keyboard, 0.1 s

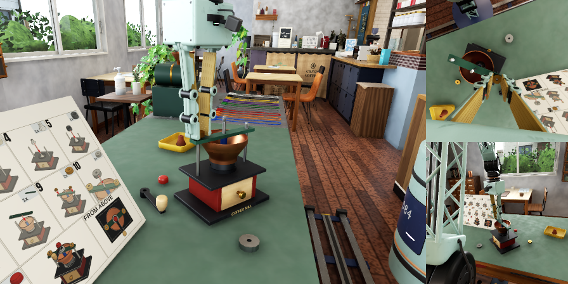R -27 176 595, 0 100 0, -60 0 -80, 25. Camera 380, 1 34 94, 100 -2 0

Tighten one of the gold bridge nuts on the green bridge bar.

> e9 x25
